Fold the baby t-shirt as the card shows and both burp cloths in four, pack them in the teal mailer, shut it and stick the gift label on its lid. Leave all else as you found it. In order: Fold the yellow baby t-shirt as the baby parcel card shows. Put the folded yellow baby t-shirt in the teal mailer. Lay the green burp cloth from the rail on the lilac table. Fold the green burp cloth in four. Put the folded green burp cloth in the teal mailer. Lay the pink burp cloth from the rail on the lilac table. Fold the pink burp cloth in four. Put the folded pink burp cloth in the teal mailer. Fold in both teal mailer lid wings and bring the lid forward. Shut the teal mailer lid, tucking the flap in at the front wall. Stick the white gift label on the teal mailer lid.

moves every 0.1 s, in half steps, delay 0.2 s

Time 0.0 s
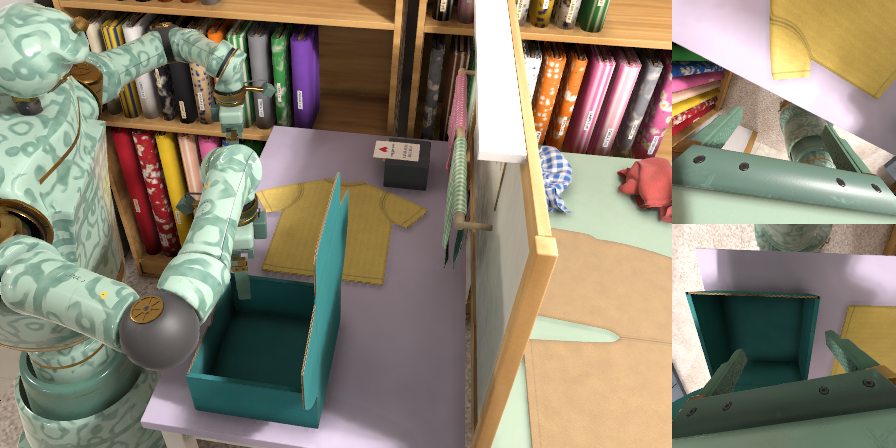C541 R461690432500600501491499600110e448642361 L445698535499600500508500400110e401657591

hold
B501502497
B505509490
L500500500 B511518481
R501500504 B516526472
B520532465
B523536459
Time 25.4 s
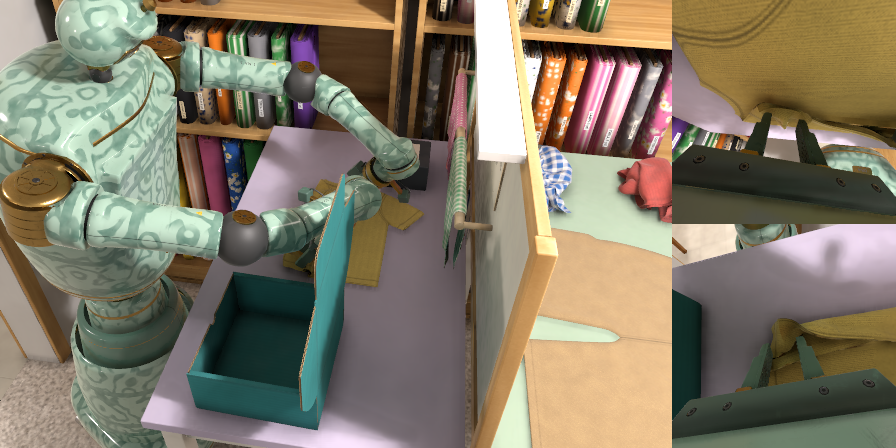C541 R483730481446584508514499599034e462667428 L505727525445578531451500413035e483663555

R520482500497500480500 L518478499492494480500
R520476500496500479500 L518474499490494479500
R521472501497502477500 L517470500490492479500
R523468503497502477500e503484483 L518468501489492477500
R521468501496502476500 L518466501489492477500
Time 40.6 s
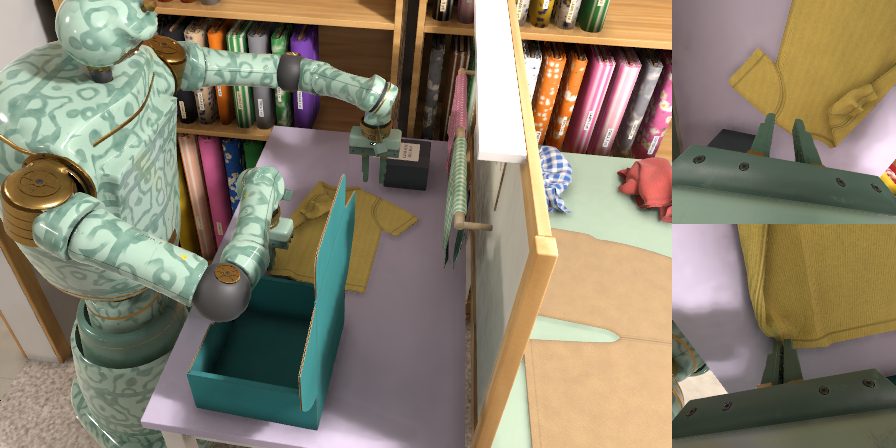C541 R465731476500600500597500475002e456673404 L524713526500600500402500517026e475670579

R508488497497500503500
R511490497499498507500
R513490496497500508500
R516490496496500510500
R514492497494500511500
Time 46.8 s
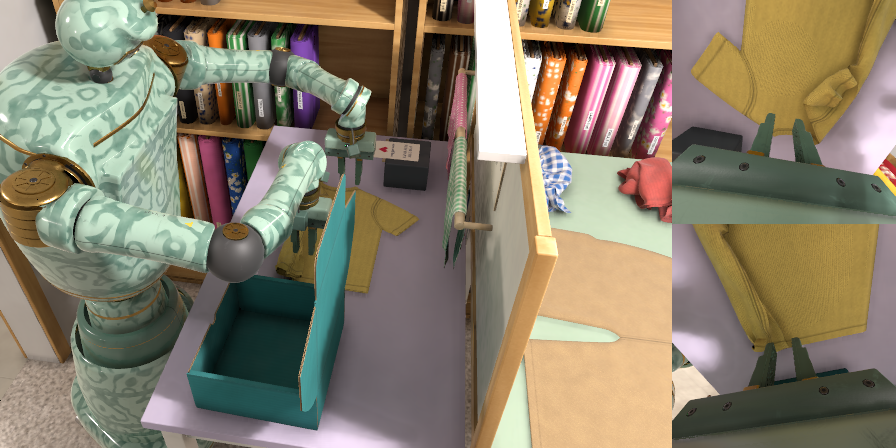C541 R482722477499600494598500478023e461663411 L507719532501600499402501519026e465673593

R480514500 L465520513
R484516501 L470520510
R487516501 L475522508
R487516501 L475522506
R487516499 L476522507
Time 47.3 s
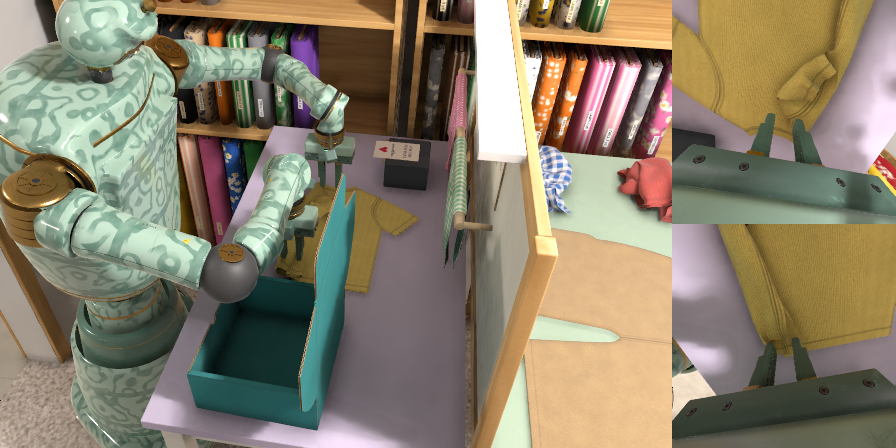C541 R477727478500600500598500479023e459667408 L497724535500600500402500520026e460674598

R489518497 L477522506
R492516500 L480520506
R494512500 L483516506
R494508500 L490512504
R496506499 L493508501
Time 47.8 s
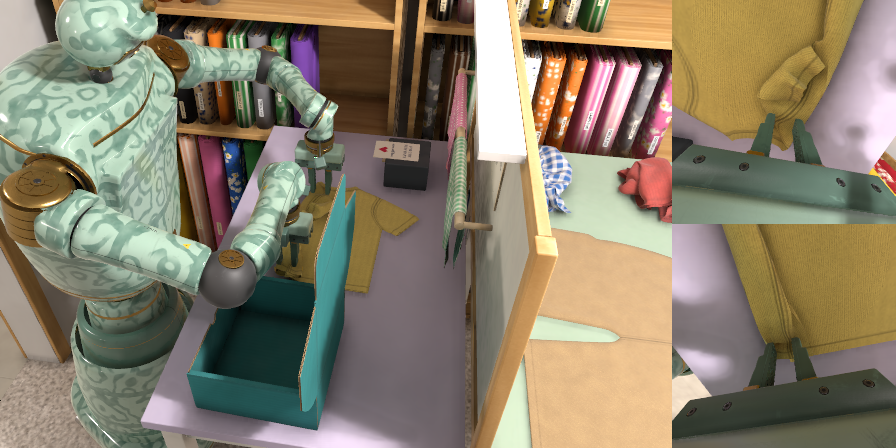C541 R475731478500600500598500479023e458670408 L491730537500600500402500520026e456676601

hold
L497500500
hold
hold
hold
R499500501
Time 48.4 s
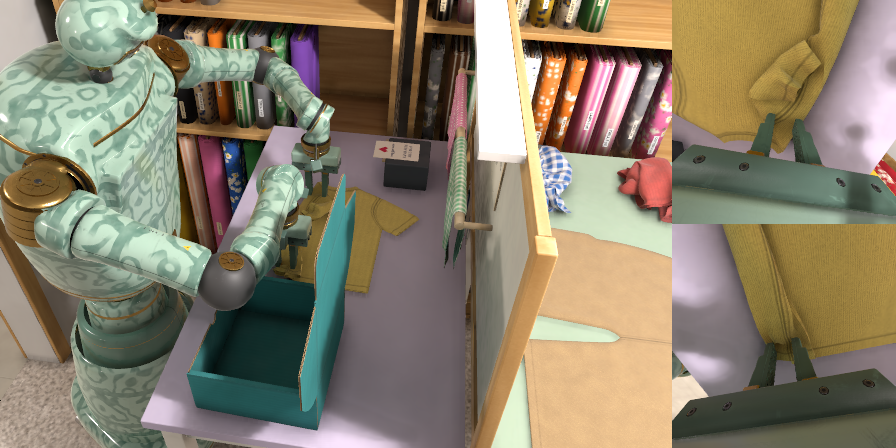C541 R474732478500600500598500479023e458670407 L490732537500600500402500520026e456677601

L500500500
hold
R500502500 L500502500
hold
R499502499 L499502499
R499502499 L497502500
R497502500
R496502504 L494502506
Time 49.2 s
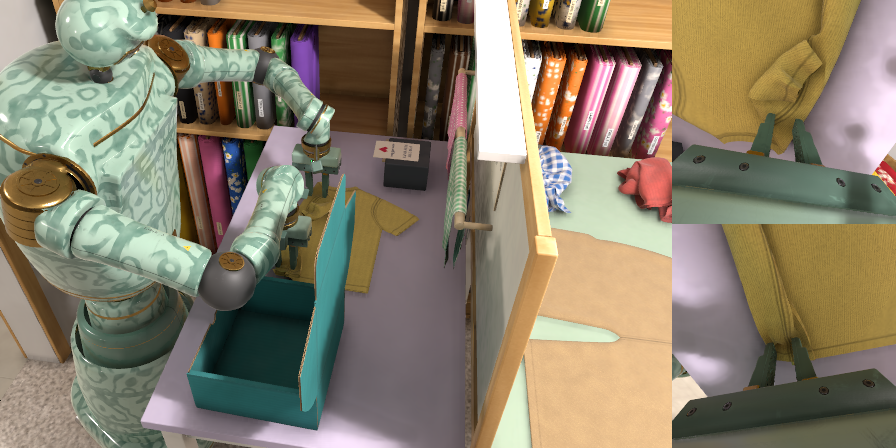C541 R474733478500600500598500479023e458671407 L490733537500600500402500520026e456677601

R491502508500498500500 L490502510
R489502511 L487502513
R487500513 L487500513
R490500513 L486502511
R490502513 L486502511
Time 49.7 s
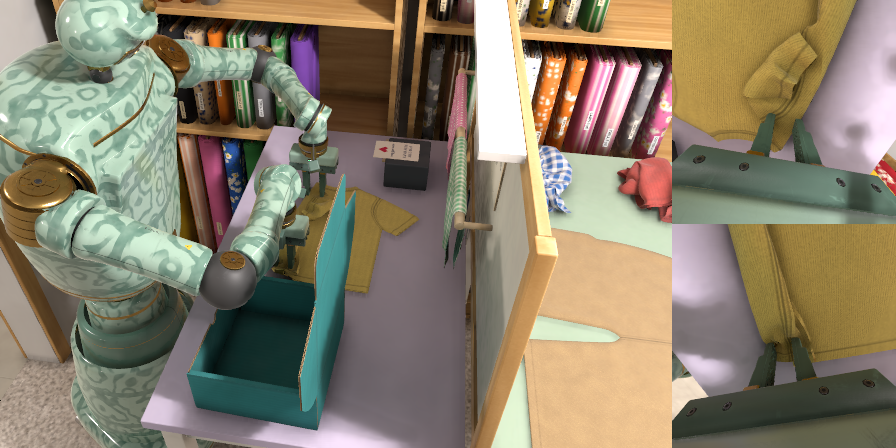C541 R472733480500600500598500480023e458671409 L488733540500600500402500520026e453676603

R489502511500498500500 L486502514500498500500
R489502511 L487502513
R489502511 L487502513
R487502513 L487502513
R487502513 L486502511
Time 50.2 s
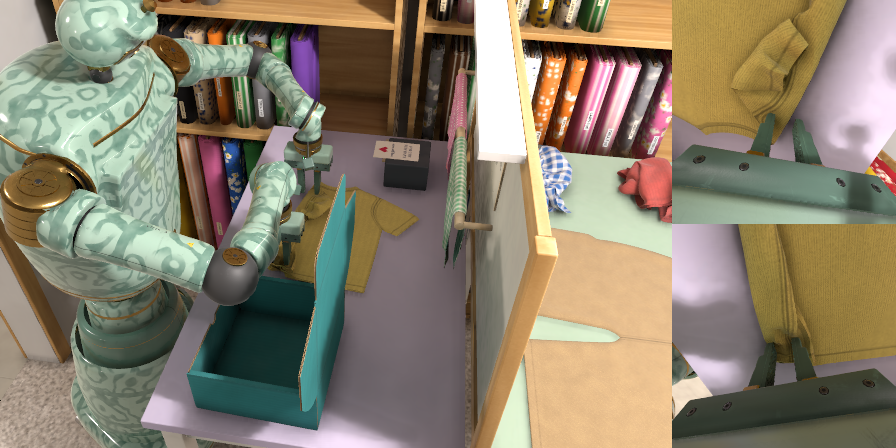C541 R470734483500600500598500481023e459672412 L485734543500600500402500520026e450675607

R489502511500498500500 L486500511500498500500
R489502511 L487500513
R490500513 L487502513
R489500514 L487502513
R487502513501498499500 L487502513
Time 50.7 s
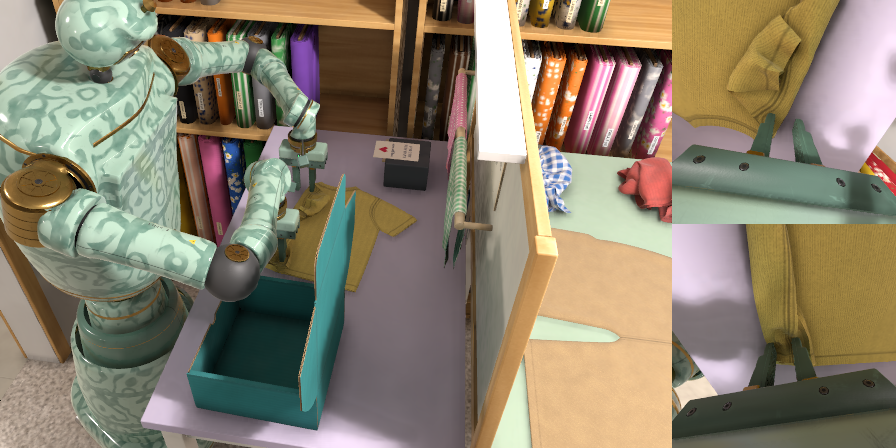C541 R467734486500600500598500481023e459672414 L481735546500600500402500519026e447673610

R489502511 L487502513
R489500511 L486502511
R489500511 L486502511500498500500
R489502511 L487502513
R490502513 L487502513
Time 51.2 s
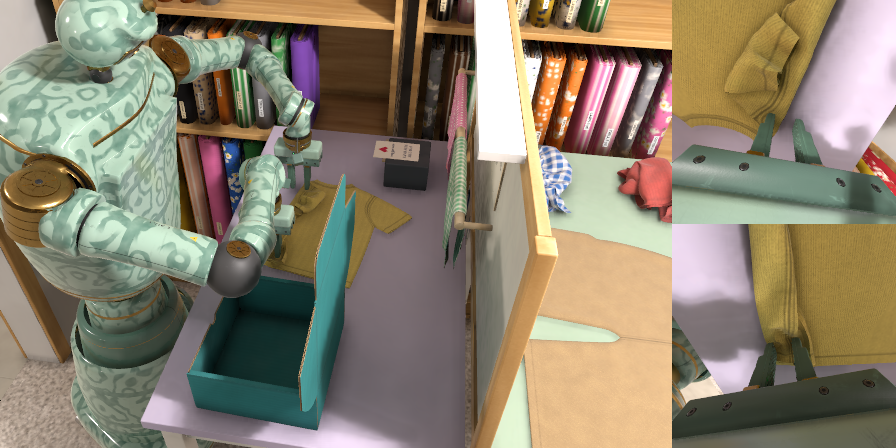C541 R464734489501600500598499482023e459673417 L478735549500600500402500518026e443671612

R490500513500498500500 L487502513
R489502511 L486502514
R489502511 L487500513
L491500508
hold
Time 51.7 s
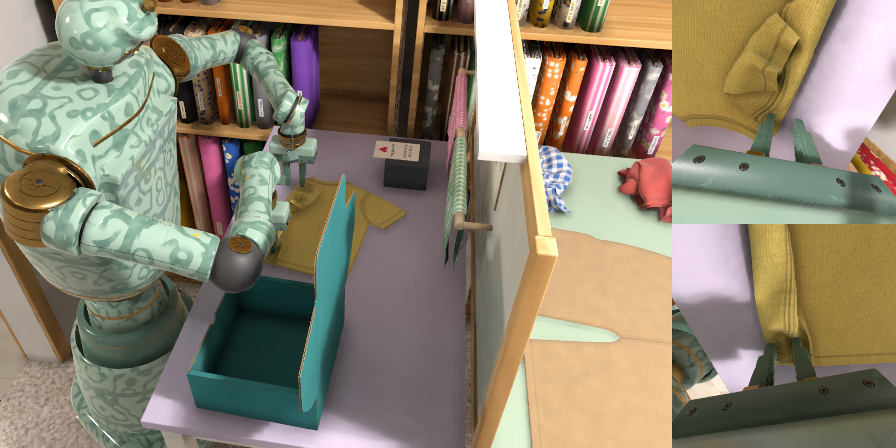C541 R462734492501600500599499483023e460673420 L475735553500600500402500518026e440668615

hold
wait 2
R500496500 L500494500
R500488500 L501486499
R501480499 L501476499
R503474497 L504470499
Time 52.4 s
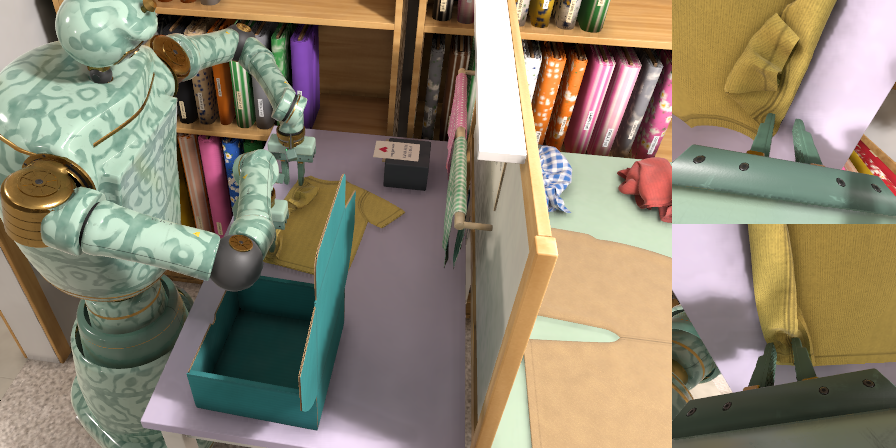C541 R461733493501600500599499483023e460673420 L475734553500600500402500518026e439668615

R503472497 L506468497
R504472499 L508470497
R508478497 L516472493
R514482494 L525474489
R523482489 L538476485
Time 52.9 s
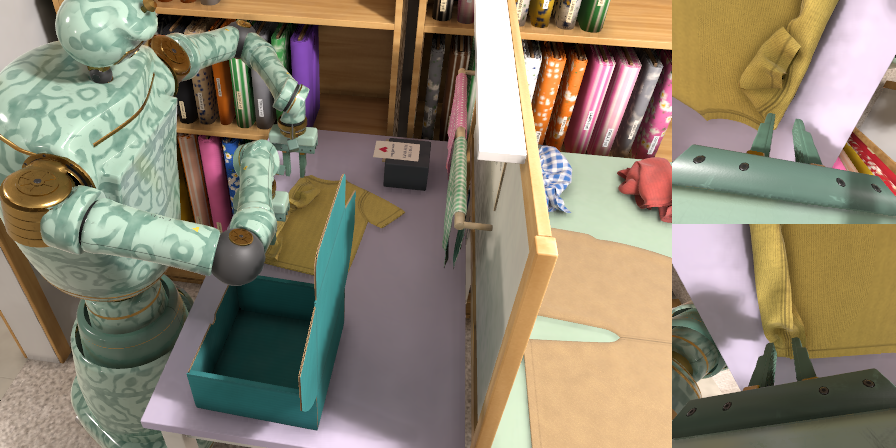C541 R463727492501600500599500483023e461669420 L477727552500600500402500518026e441666615

R531482486 L550478479
R537484483 L561478473
R542486480 L567480470
R545488480 L569482470
R545490480 L568484469
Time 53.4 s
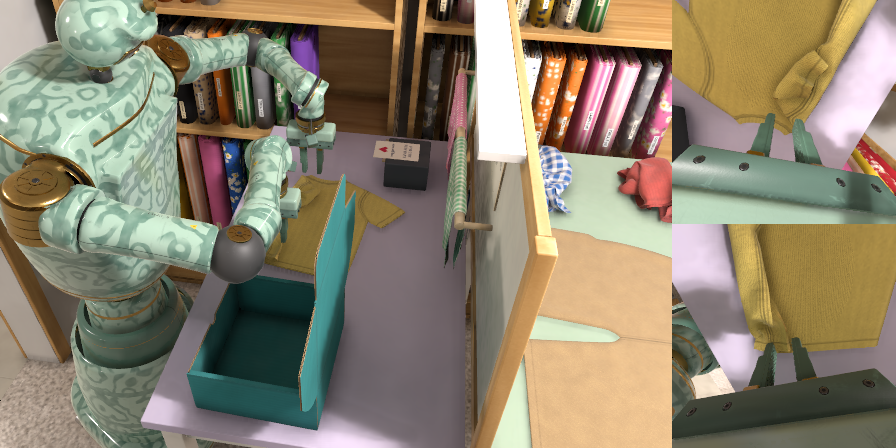C541 R471723488500600500599500483023e462665416 L491721546500600500402500518026e452669607

R544492482500500500500 L564488470
R540494483 L559492472
R537496483497502500500 L555496476
R535500482493504501503 L552500476499502499500
R537504480490506501500e503496514 L552504476499506499500
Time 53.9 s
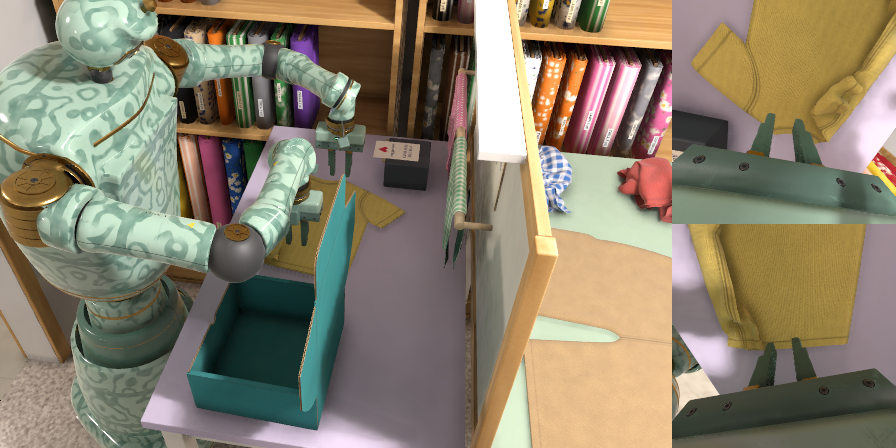C541 R482721484500600500599500483023e462661414 L507719539500600500402500518026e463671596

R537506480489508503500 L552508476501506499503
R537506480489508503500 L551510475501506499500
R538506479486510503500 L550510476501508499500
R535506479486510503500 L548510477500508497500
R533506482486508503500 L544510479499508499500
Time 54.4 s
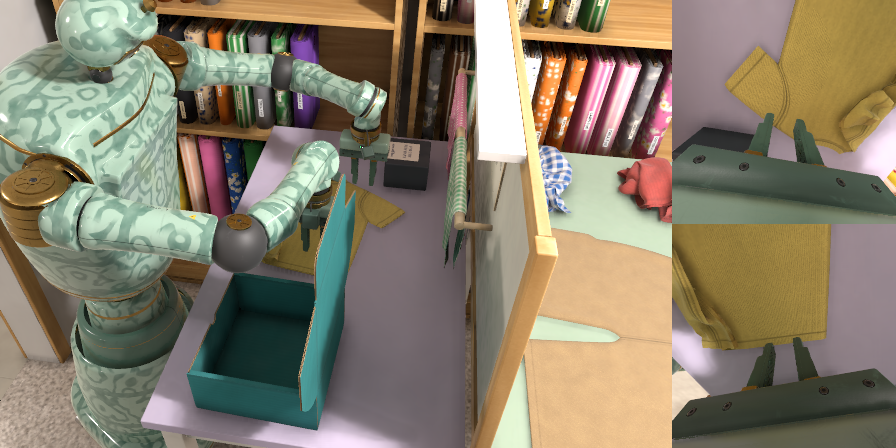C541 R492723479496599490597501476026e463659419 L521721532499600500403499523029e471674584

R527506485489508503500 L538508482499506499500
R523506486489508503503 L531508483500506497500
R516502490490506501500 L521506487501506499500
R510500493492506500500 L513504493
R504500496494504500500 L506500497500502500500
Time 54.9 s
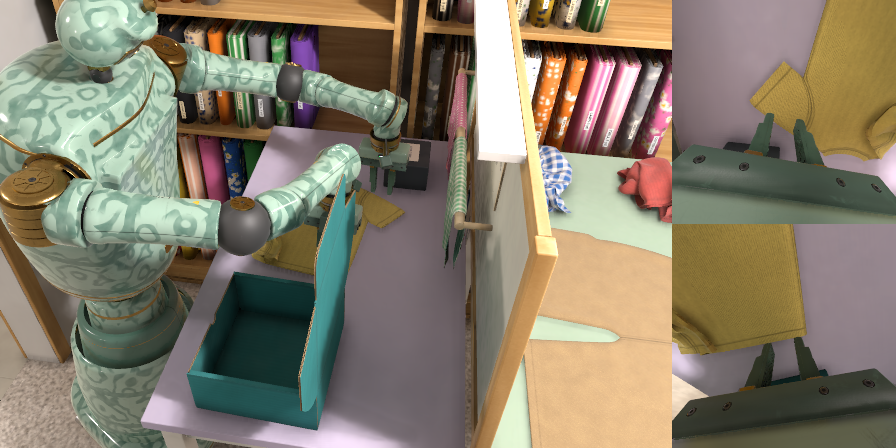C541 R499725475492598479595501469029e463658427 L530724528500600500404499529029e475675574

L501498499499502499500
L500498500
R499498501
hold
hold
hold
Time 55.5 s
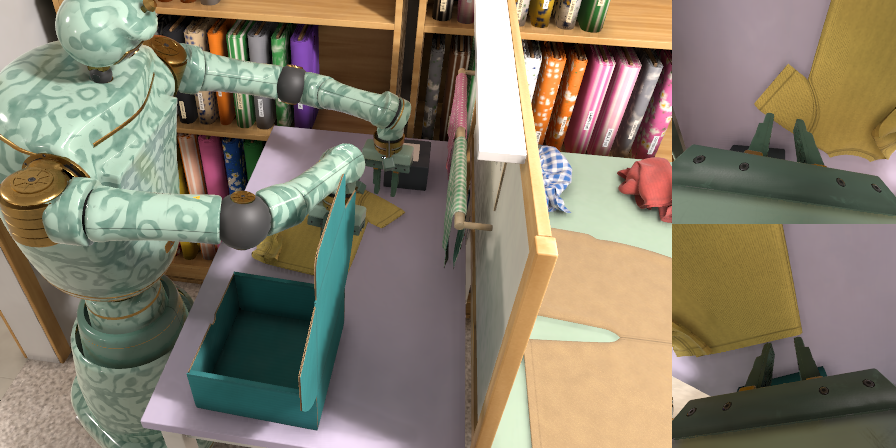C541 R500725474492597477595501467029e463657428 L531724528500600500405500530029e475675573

R500502500501500499500 L500504500
R501508499 L504508499500500500503
R503512500503498500500 L506512497
R504514499504498499500 L507514499
R504514499 L507518499
R504514499504500499500 L507518499
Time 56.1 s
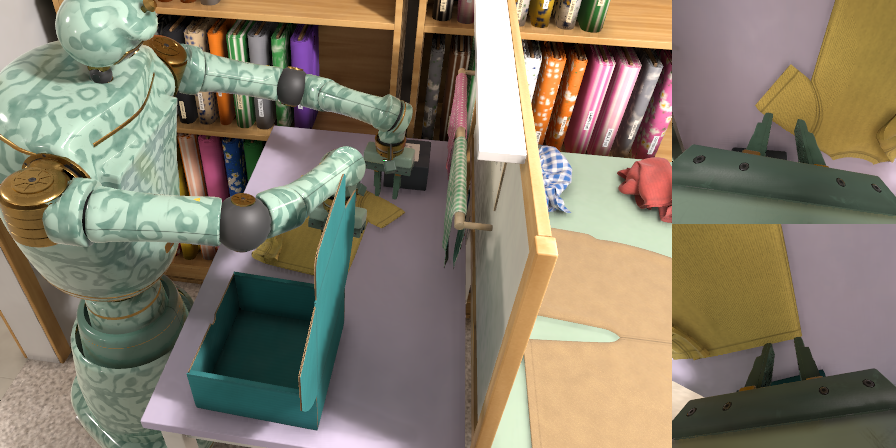C541 R500727474492597479595501468029e463659428 L532726527500600500405500530032e476676572

R506514500504498499500 L508518497
R506514500 L508518497
R504514499503498497500 L507518499
R504514499503500497503 L507516499
R504512499504500499500 L507512499
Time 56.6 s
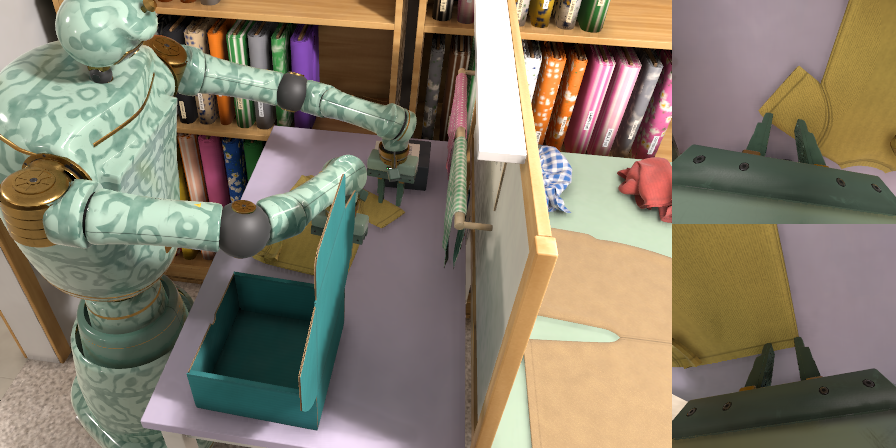C541 R502731474494598482595500469029e463662427 L535731527500600500405500530032e476678569

R503508500 L504510499
R500504500 L503506500
hold
hold
hold
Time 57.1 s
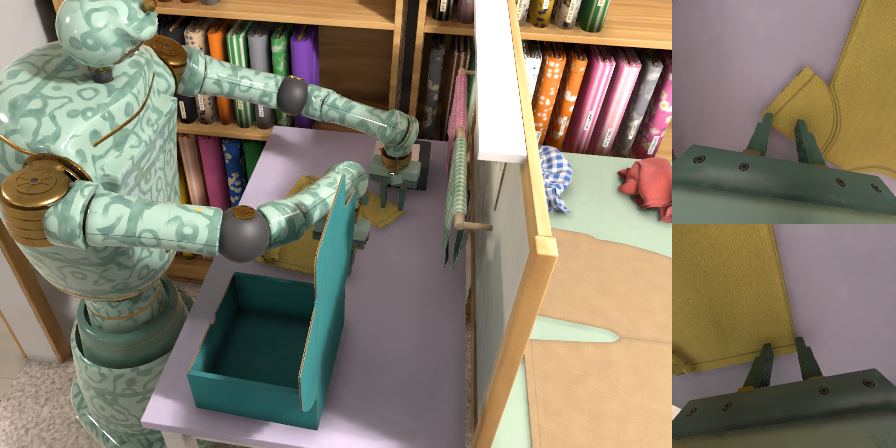C541 R503733474494598483595500469032e463663427 L536734527500600500405500530032e476679567

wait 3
L499496499
hold
L500498500
hold
hold
R500502500 L499502499
R499504499 L497504500
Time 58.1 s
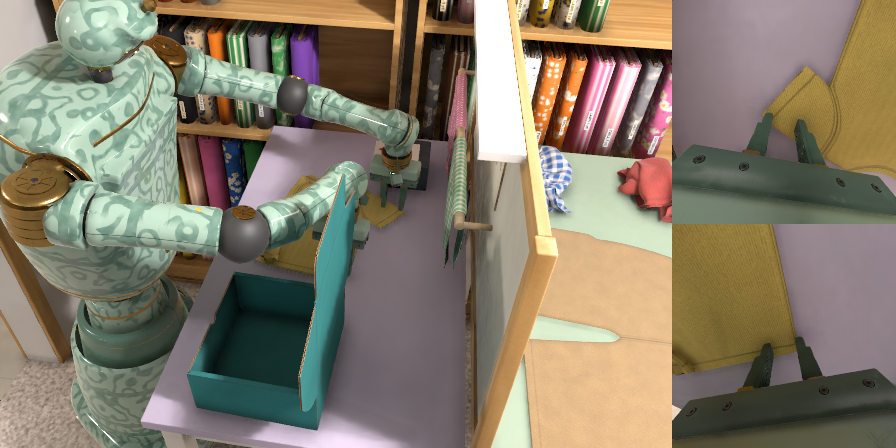C541 R503733474494598483595500469032e463663426 L536734527500600500405500530032e476679567

R499506499 L497506500
R499504499 L500504500
R497504500 L500504500
R499504499501500499497 L500506500
R499506499500500500496 L499506501
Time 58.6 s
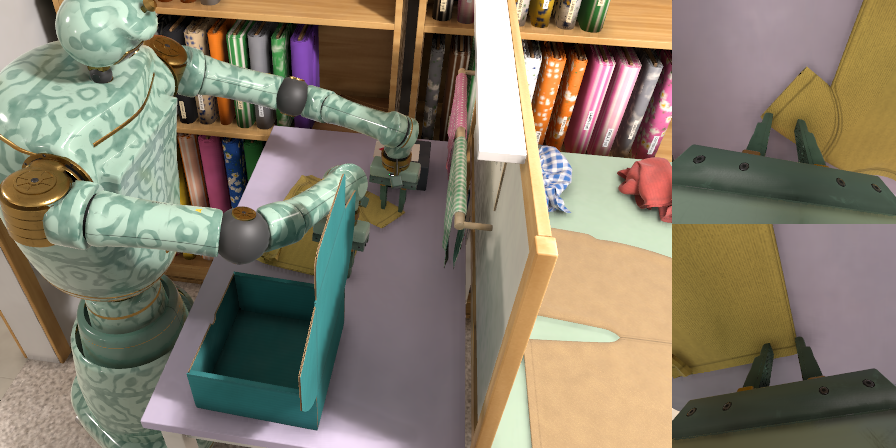C541 R503735474494598483595500469032e462664427 L536735526500600500405500530032e476680567

R499506499500500500509 L499506499
L500506500
L500506500
hold
R500504500
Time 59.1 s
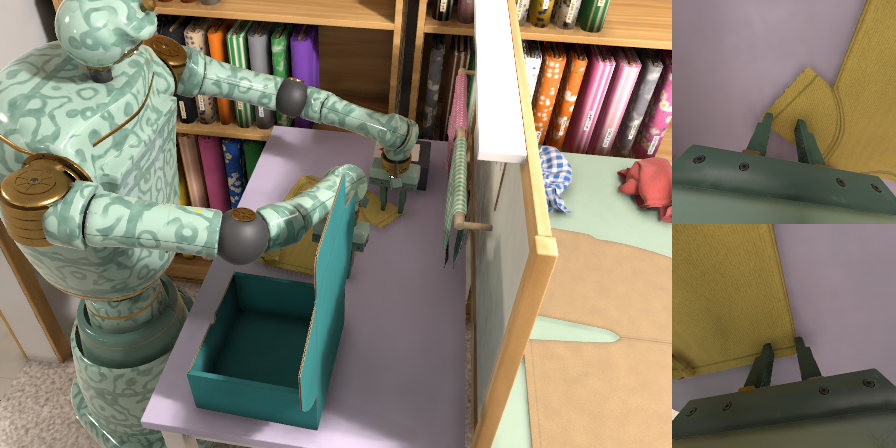C541 R503735474495599484595500469030e462664426 L536736526500600500405500530032e476680567

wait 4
R499504499500498500496 L499506501500500500497
R497504500 L497506500
R497504500499500499496 L496506501500500500495
R497504500 L496506501
R497506500500500500496 L494506503500500500496
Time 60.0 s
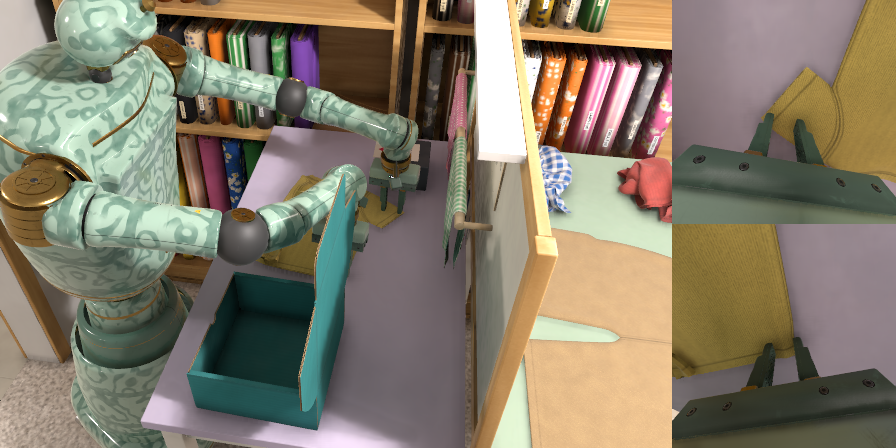C541 R502735474495599484595500470023e462664426 L536736526500600500405500530025e476680567

R496504501
R496504501500500500496 L494506503500500500495
L494506503
R496506499499500499496 L494506503501500501496
R494504500 L494506503
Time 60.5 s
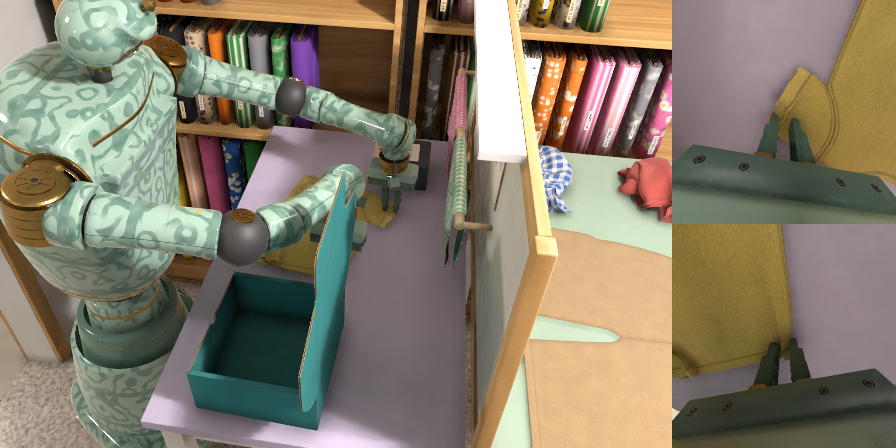C541 R501735474495599484595500469015e462664426 L535736527501600500405501531016e475681568

R496504499500500500497 L494506503500500500497
R497506500
R497504500499500501497 L494506503501500501497
R494504500 L494508503501500501500
hold
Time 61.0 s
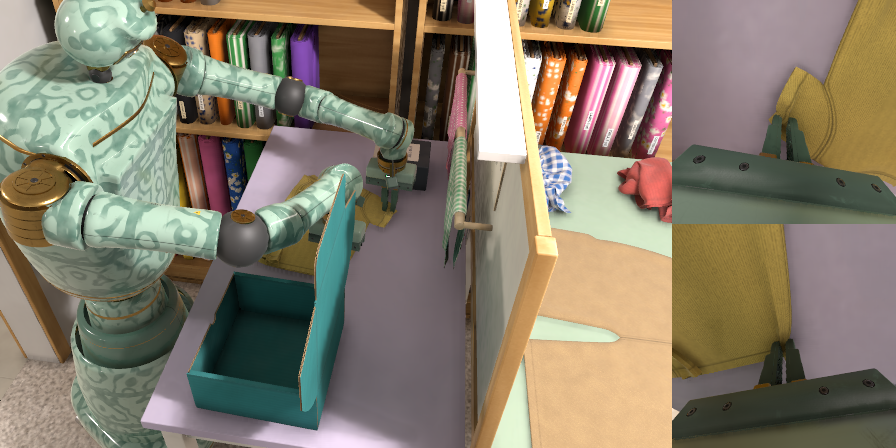C541 R501735474495599484595500470004e462664425 L534736527501600500405500531004e475681569

R494506500500500500500 L494506503
L494506503
R497504500
hold
hold
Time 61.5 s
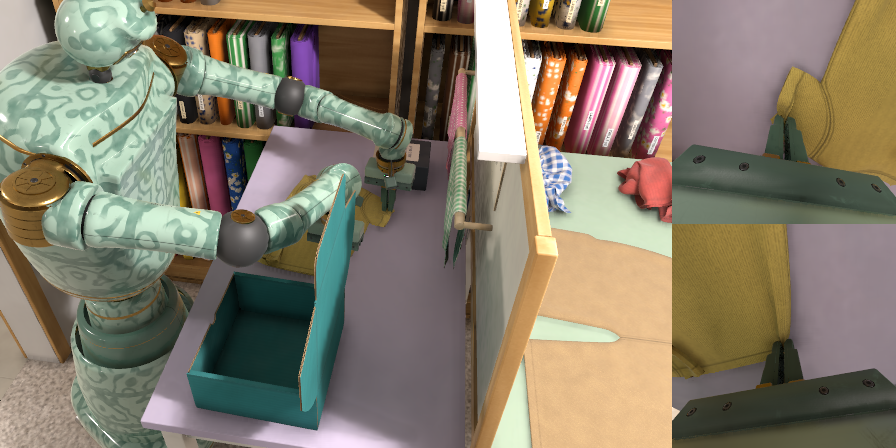C541 R500735474495599484595500469004e462664425 L533736527501600500405501531004e474681570

L496502501500500500500
R497502500499500499500 L494496503
R496498501 L490486504499500499500
R494494500500500497500 L490476504
R494490500499500496500 L486468506500500497500
R494488500499500496490 L484466504499500496500
R494490503497500497500 L483468506499500496500
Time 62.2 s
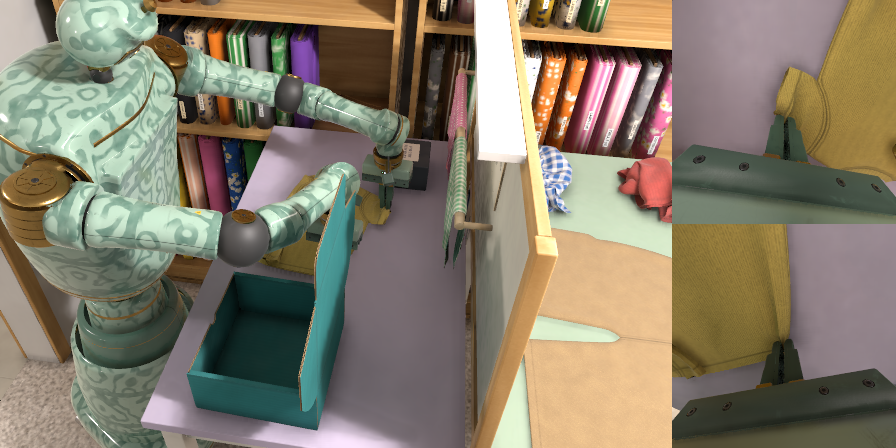C541 R499734474497599483595498469004e462663424 L531733528502600499405502531004e473680574

R494490503499500496500 L483472506499500496500
R493490501499500496500 L482476504499500496500
R493490501499500493500 L479480507499500496500
R492490503497500492500 L475480508497500494500
R492492503497500492500 L472480508497500492500
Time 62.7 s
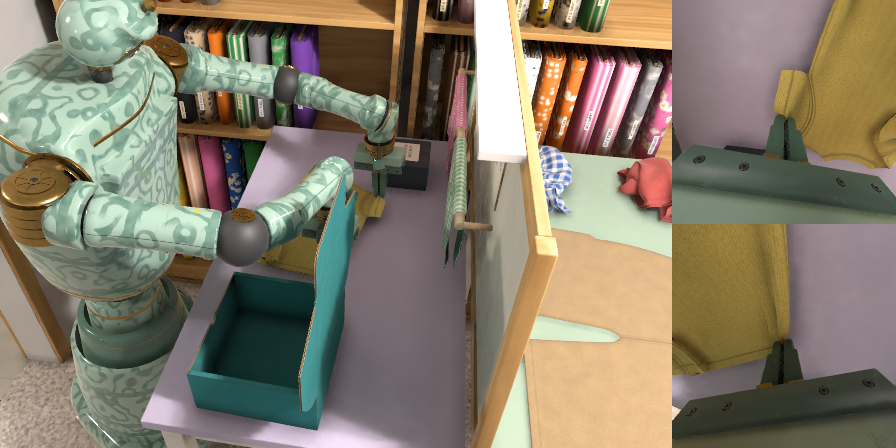C541 R498731475500598482595494469003e463662423 L527726529506600498405506531004e471678581

R490492501497500492500 L470480510497500492500
R490492501497500492500 L470480510499500493500
R489492503497500492500 L467484510499500493500
R489492503497500492500 L466486508497500492500
R490494504497500492500 L467490510497500492500
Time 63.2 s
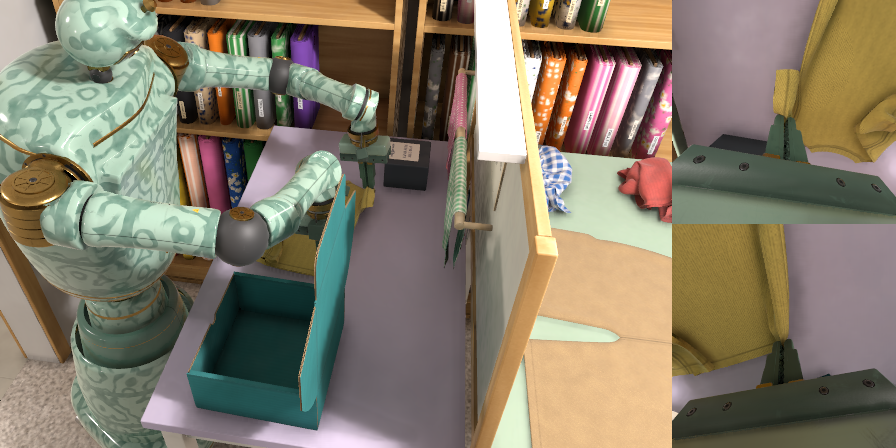C541 R496729475508598479594486470003e463660422 L520721532513599496406514530004e466676590

R490496504497500492500 L467492510497500492500
R489498503497500492500 L470498510497500492500
R489498503496500490500 L470500510496500490500
R489500503497500489500 L470502510496500490500
R489500503497500489500 L469504508497500489500
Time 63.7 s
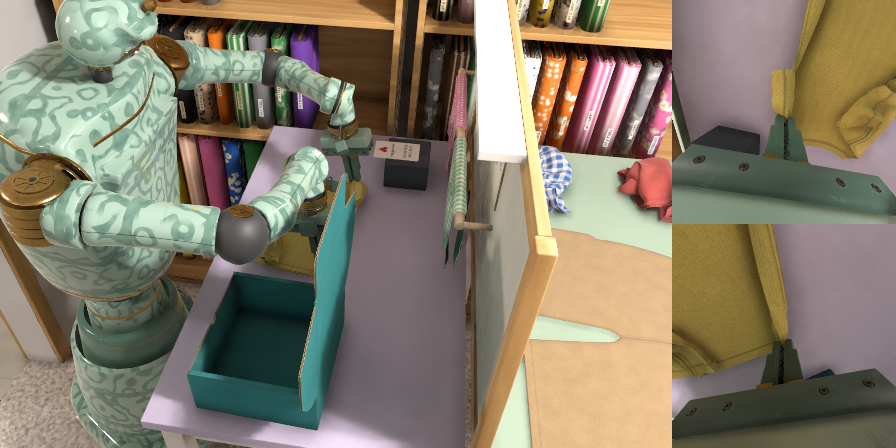C541 R493728476515596477593478470003e463659422 L512719534521597493407522530004e459676598

R489500503496500487500e501486507 L470506507497500489500
R489500503494500489500e503480514 L472508508497500489500
R490500504496500490500e501480513 L472508511496500490500
R490500504497500489500e501486510 L472510508496502490500
R490500504497500489500e501484513 L473510507497500489500
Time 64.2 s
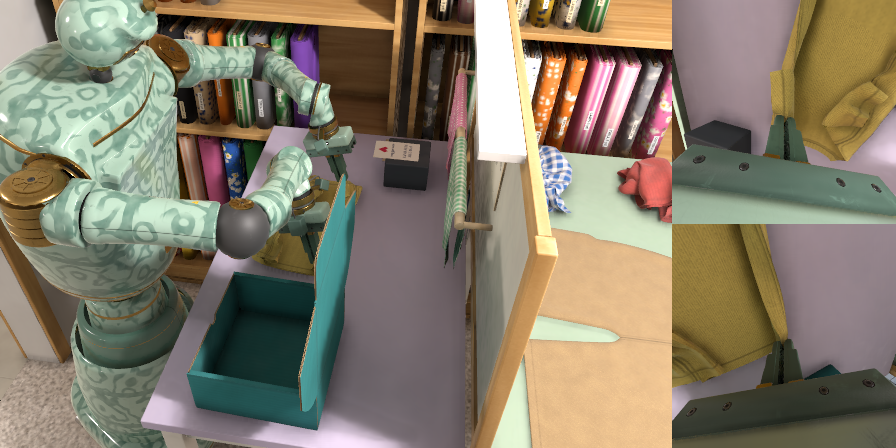C541 R490729477525593473590467471003e463656424 L504720537531594490410533529004e451675606

R490502501496500490500e501486513 L475510508499500490500
R492502503497500492500e501486513 L477510508497500492500
R492502503497500492500e501488513 L476512507497500492500
R492504503497500492500e500488514 L476516507497500492500
R493504501497500492500e500488517 L477518506497500492500
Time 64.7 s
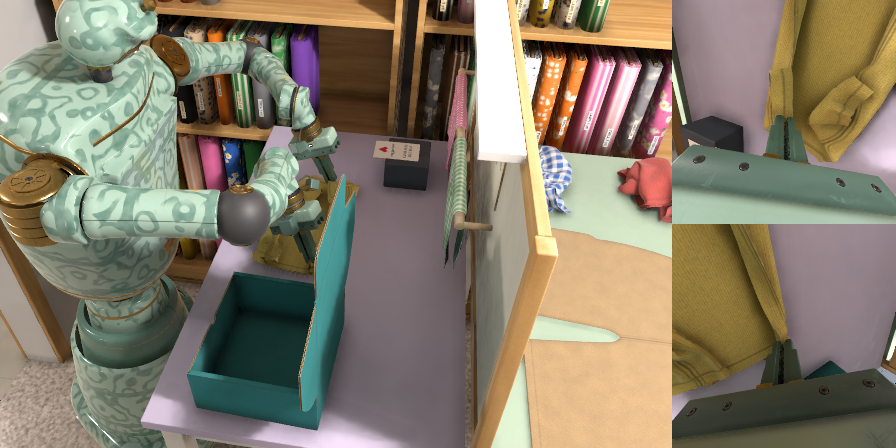C541 R488729478534590471587459472003e464652427 L498723539539591487413541528004e444674611

R493504501497500492500 L480518506499500493500
R493506501499500493500 L482518507499500493500
R496504501497500494500 L486514506497500494500
R496502501499500496500 L489508503499500496500
hold
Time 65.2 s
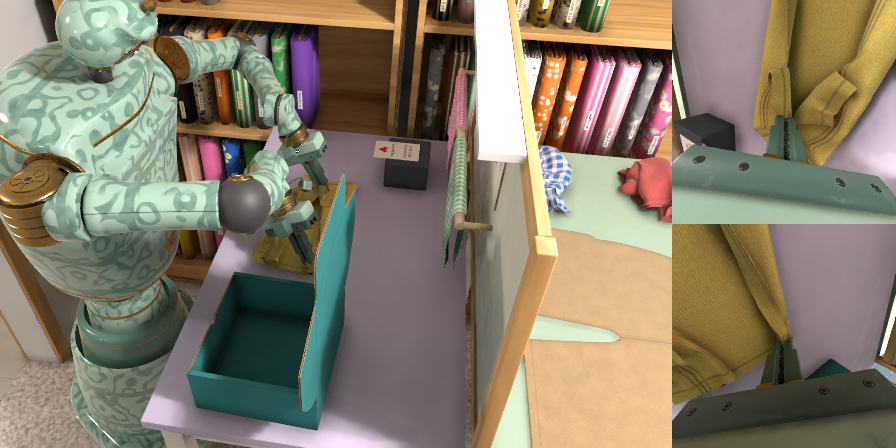C541 R487731478540586469583452473003e464651431 L493728540546588486416548527004e438672615

hold
hold
hold
hold
hold
hold
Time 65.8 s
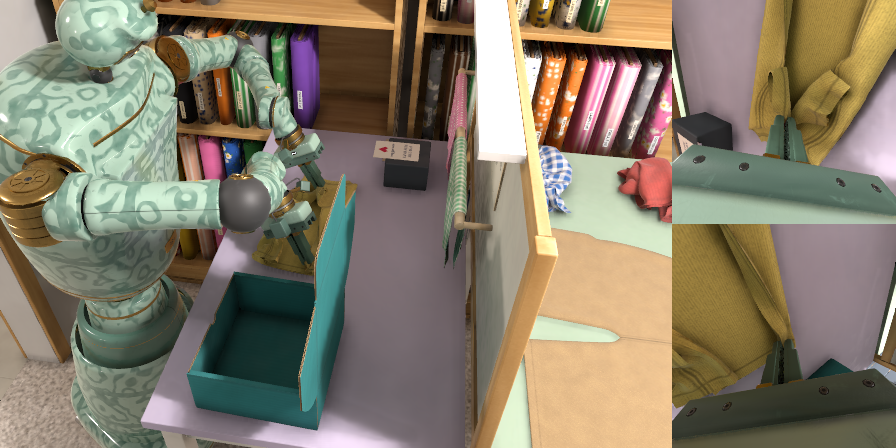C541 R486731479541586469583451473003e464651431 L492728541547587485417549527004e437672615

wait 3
R497498500499498496500 L497500500499500496500
R494498500497498494500 L496498501497500494500
R492498503497500494500 L493498501497502494500
R490496504497500494510 L493498501497502494505
R490496504499500496505 L492498500
R487498504 L490498501501498499506
R487498504500500500507 L490498504
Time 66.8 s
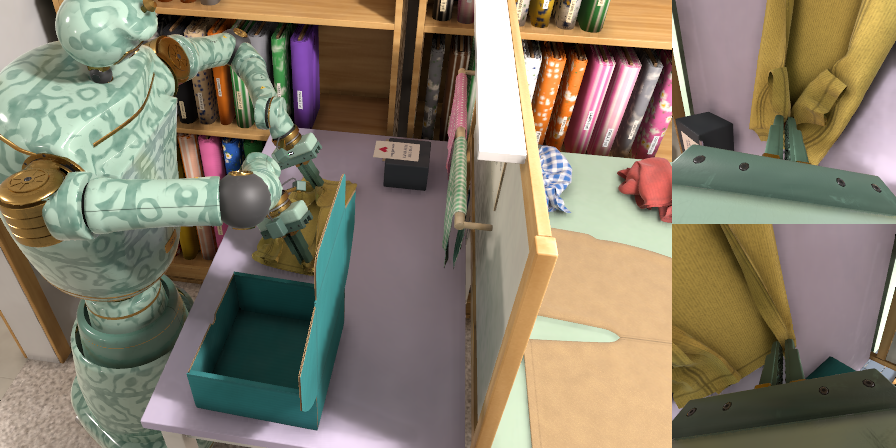C541 R485731479545583467581447475012e464650434 L491728541550585483419553526007e435671616

R489498503500500500514 L490498501500500500507
R489498503 L492496503
R489498503501500501500 L494496503
R492496503503500506500 L497492503499494507500
R492490503504500513504 L499488504499488513504
